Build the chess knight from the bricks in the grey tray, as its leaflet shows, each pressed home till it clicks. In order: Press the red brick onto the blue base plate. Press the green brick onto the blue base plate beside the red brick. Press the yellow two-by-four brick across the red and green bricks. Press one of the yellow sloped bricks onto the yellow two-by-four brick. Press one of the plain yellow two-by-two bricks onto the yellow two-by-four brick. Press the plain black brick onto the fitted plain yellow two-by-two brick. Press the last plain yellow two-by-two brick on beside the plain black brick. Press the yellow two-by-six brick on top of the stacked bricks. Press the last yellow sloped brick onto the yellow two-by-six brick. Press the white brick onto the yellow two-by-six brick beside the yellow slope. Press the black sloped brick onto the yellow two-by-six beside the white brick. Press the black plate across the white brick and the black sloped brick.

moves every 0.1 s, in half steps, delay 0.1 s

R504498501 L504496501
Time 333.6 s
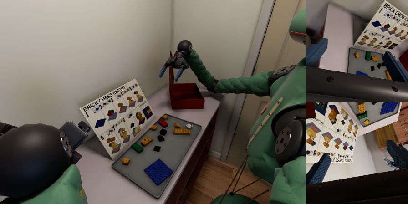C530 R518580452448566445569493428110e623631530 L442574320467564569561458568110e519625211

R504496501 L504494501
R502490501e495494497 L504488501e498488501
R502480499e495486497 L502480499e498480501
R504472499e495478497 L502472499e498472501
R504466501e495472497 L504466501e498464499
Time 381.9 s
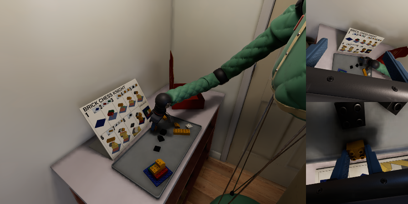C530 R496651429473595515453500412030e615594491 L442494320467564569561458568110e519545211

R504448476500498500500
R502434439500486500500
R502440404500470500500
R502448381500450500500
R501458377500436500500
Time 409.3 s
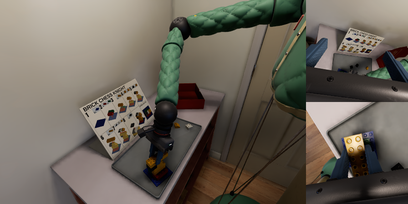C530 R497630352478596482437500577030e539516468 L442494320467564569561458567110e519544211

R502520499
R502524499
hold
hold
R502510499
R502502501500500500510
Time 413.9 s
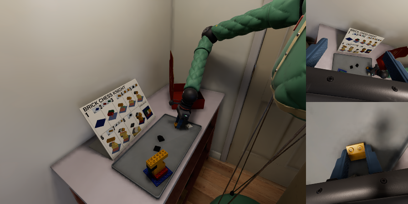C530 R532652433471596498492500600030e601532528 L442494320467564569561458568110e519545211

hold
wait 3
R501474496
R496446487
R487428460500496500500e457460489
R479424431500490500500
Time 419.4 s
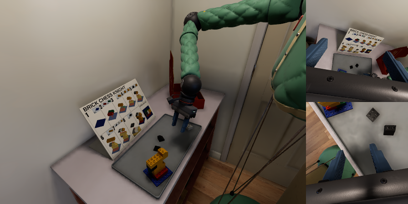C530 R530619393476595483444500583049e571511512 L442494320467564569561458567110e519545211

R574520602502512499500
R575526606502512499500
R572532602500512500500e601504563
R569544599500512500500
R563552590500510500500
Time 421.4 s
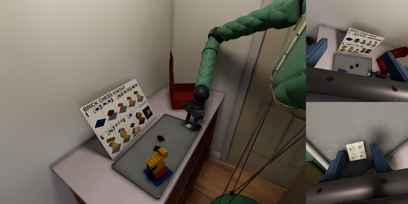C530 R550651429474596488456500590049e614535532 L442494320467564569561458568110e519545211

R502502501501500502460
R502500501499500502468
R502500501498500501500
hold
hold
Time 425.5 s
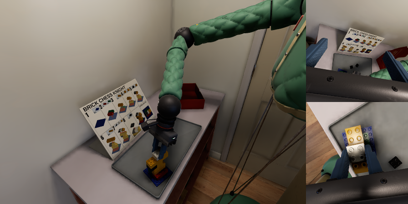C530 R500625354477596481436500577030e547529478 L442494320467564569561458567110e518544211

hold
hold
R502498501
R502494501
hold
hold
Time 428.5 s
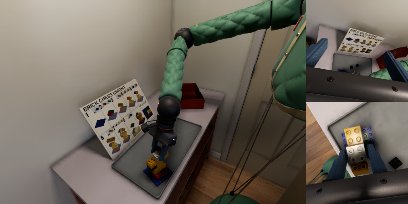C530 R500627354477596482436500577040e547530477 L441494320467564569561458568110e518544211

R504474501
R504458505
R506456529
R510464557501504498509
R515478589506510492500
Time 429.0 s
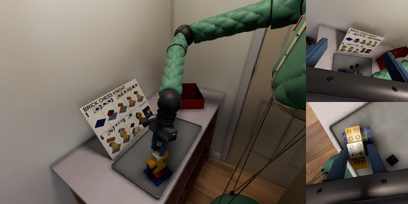C530 R501619358477596482437500577040e549523484 L442494320467564570561458567110e518544211

R518490607509516487500
R520504615510520485500
R520514617512522484500
R521530612512524482500
R519544607509524481500
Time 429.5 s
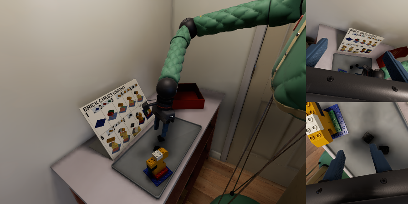C530 R505620387487599493451500587049e560518499 L442494320467564569561458568110e519545211

R516556587508520483500
R514566571506516486500
R510564545506510490500
R506554523
R505536509502502499500
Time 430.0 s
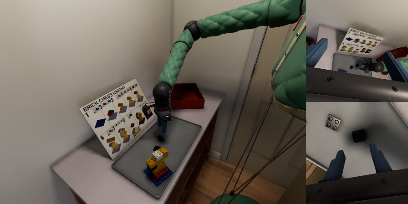C530 R508636406500600500464500593049e565525503 L442494320467564569561458568110e519545211

R505520503
R502506501
hold
hold
hold
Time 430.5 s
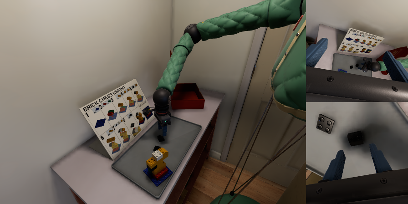C530 R508641407500600500465500594049e565526503 L442494320467564569561458567110e519545211

R499520498
R495540495
R495546495
R494538500
R500530500
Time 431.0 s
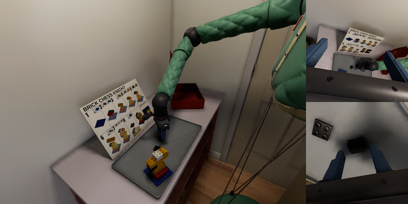C530 R506650406500600500465500594049e564532499 L442494320467564569561458568110e519545211

R500516500500500500460
R502506499500500500460
R502502499500500500460
R502500499501500502463
hold
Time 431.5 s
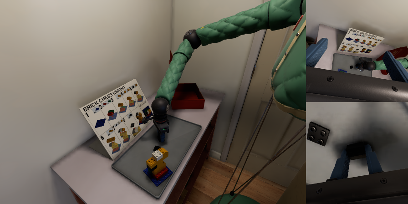C530 R506653406500600501465499594030e564534498 L442494320467564569561458568110e519545211

hold
hold
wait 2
R501470498498502501500
R500438494498508501500
R498416478500528500500
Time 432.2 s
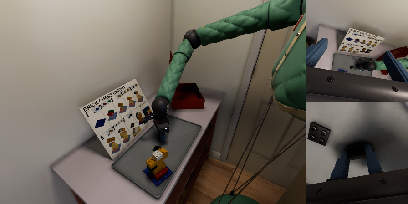C530 R506649405500600500466500594030e564531500 L442494320467564569561458568110e519545211

R496414464500552500500
R495428460500566500500
R496448462500570500500
R496462462500572500500
R494466462500572500500
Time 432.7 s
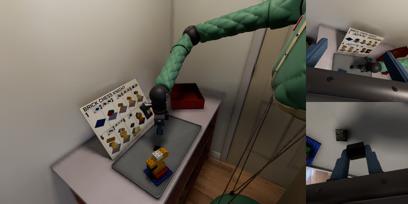C530 R504631396500600500518500598030e562530498 L442494320467564570561458567110e519545211

R494468462500574500500
R496470462500574500500
R495472460500572500500
R494474456501572502500
R494476456501572502500
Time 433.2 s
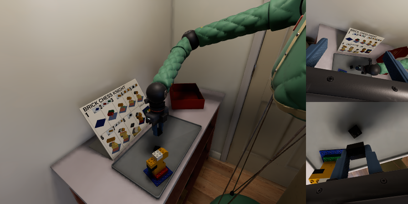C530 R502623385501600500576499565030e559536492 L442494320467564569561458568110e519545211

R494476456500572500500
R493478454498574501500
R492480457501572502500
R494482456501572502500
R493484452500574500500
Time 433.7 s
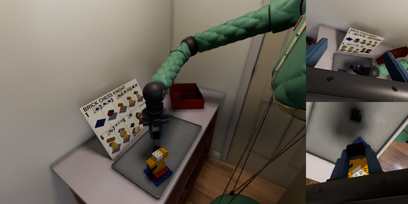C530 R499618373500600500600500503030e557544483 L442494320467564569561458568110e518544211

R493486452498574501500
R493488452501572502500
R493490444501572502500
R490494436500568500500
R489506439500552500500
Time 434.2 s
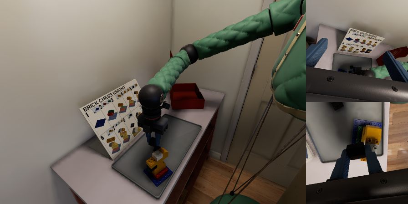C530 R496615359500600500580500440030e554554469 L442494320467564569561458568110e518544211

R491514444501536502500
R496518464501520502500
R500516485
R502508499
hold
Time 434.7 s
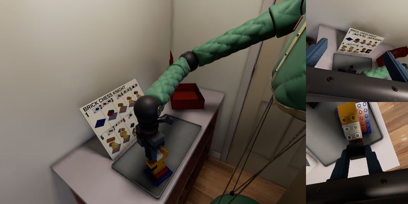C530 R494620349500600501563500423030e552558461 L442494320467564570561458567110e518544211

hold
hold
R502506499
R502516501
R505518503
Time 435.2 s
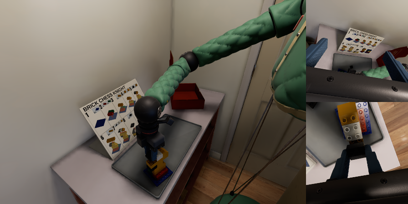C530 R494621349500600500564500423030e552559461 L442494320467564569561458568110e518544211

R505516503
R505512503
R505510503
R504506501
R502504501
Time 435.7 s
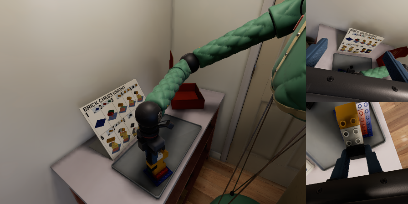C530 R494626349500600500564500423030e553561461 L442494320467564569561458568110e518544211

R502502501
R502502501
hold
hold
R502508501
R502512499
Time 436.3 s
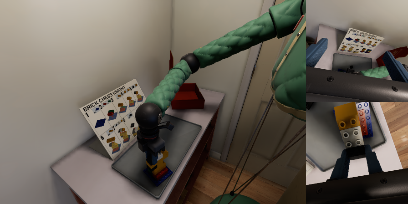C530 R494627349500600500564500423030e554561461 L442494320467564569561458567110e518544211

R502510499
hold
R502508501
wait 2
R502504501
R504500501500500500510
R504498501
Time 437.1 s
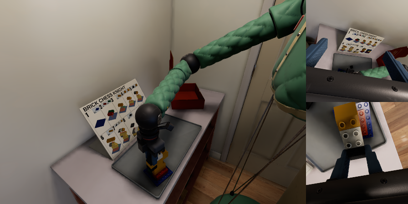C530 R494627349500600500564500423030e554561461 L442494320467564569561458567110e518544211

hold
hold
hold
hold
R502492501
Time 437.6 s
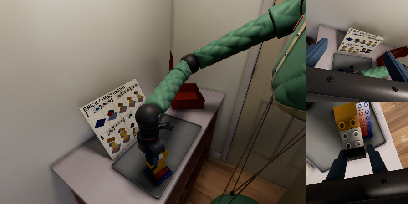C530 R494627349500600500564500423040e554561461 L442494320467564569561458568110e518544211

R502472501e496498493
R504452505
R509446531499494502500
R511454561497486505509
R515478589493474506500
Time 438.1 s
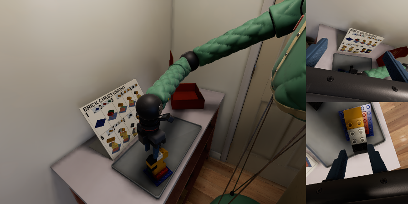C530 R495617356498600499567501426040e555557469 L442494320467564570561458567110e518544211

R519504605490462507500
R519528607488456508500
R518544601488454508500
R515562585488456508500
R512574567489462505500
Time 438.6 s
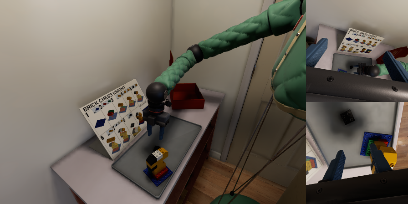C530 R499626382494599487590500457049e572555494 L442494320467564569561458568110e519544211

R509572541493474504500
R506558521497486503500
R505540509498494501500
R502522501
R502508499
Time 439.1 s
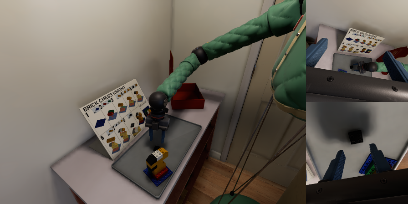C530 R500640388495598482595500470049e578559497 L442494320467564570561458567110e519545211

hold
hold
hold
R502516501
R502534499500502500500
R504540499
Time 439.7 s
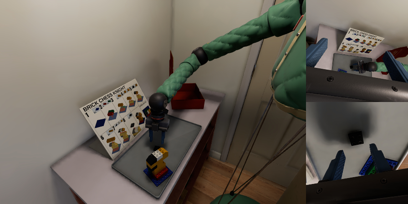C530 R500643388495598482595500469049e578562496 L442494320467564569561458567110e519545211

R504534499501502502500
R504528501
R502518499
R502512499
R502508499500500500460
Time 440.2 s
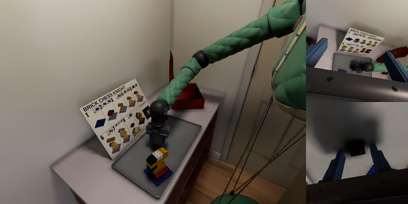C530 R500652388494598482595500468049e579565494 L442494320467564569561458568110e519545211

R502504501500500500460
R502500501500500500460
R502500501500500500469
hold
hold
hold
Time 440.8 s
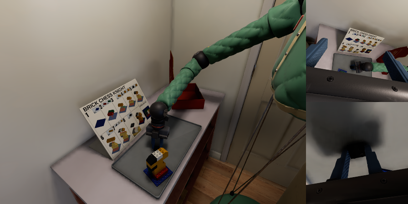C530 R500653388494598482595500468030e579565494 L442494320467564569561458568110e519545211

hold
R502474499
R502446499
R502416493498504501500
R504400484500510500500
R499400461500522500500
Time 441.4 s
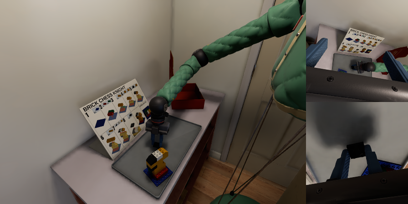C530 R500640387493598482594500466030e577560496 L442494320467564569561458568110e519545211

R497410437500536500500
R495424416500546500500
R495440408500548500500
R495454406500542500500
R496468412500536500500
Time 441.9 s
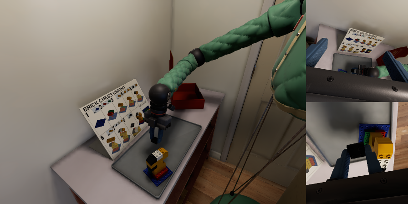C530 R498620367488598486576500435030e567561483 L442494319467564570561458567110e519545211

R498482426500526500500
R501494444501516502500
R502502468
R503506487
R501504498
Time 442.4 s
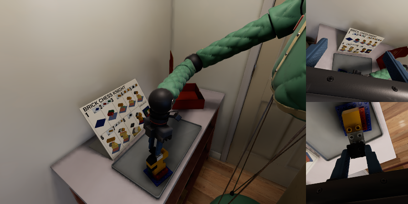C530 R497618352485598489564501423030e562565472 L442494320467564569561458567110e518544211

R502500499
hold
hold
R502506501500502500500
R504512501
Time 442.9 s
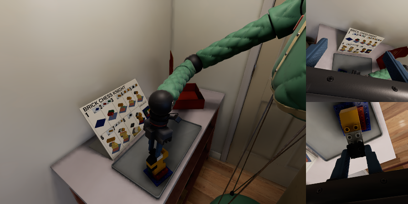C530 R497619352485598488564500423030e562565471 L442494320467564569561458568110e518544211

R504512501
R504506501
R502502501
hold
R502498499
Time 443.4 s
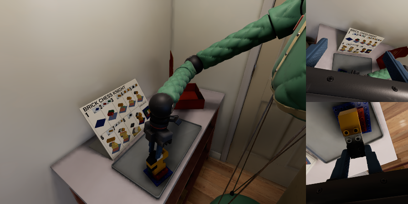C530 R497621352485598488563500422030e562566471 L442494320467564569561458568110e518544211

R501498498
hold
R504500501
hold
hold
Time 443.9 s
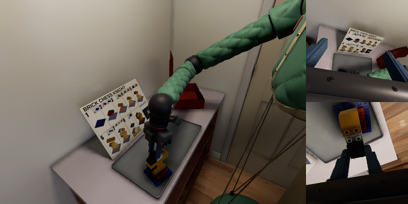C530 R497621351485598488563500422030e562566471 L442494320467564569561458567110e518544211

hold
R502502501
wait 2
R502508501
R502514501
hold
R502510501
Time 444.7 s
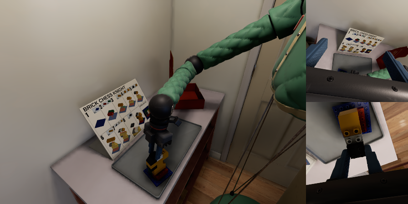C530 R497622351485598488563500422030e562567470 L442494320467564569561458567110e518544211

hold
hold
R502504501
R502500501499500498510
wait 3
R504492501
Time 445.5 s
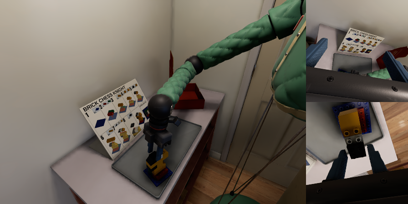C530 R497623351486598488563500423040e562567470 L442494320467564569561458568110e518544211

R504474501
R502452499499500502500
R496428495497500505500
R491412490494500508540
R486408487493500510500
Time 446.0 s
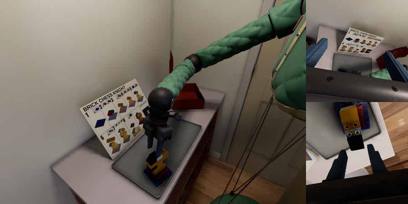C530 R496611351484598487563500422040e560562472 L442494320467564569561458568110e518544211

R489414489493500510500
R491428490494500508500
R493444491
R496464495
R497478497
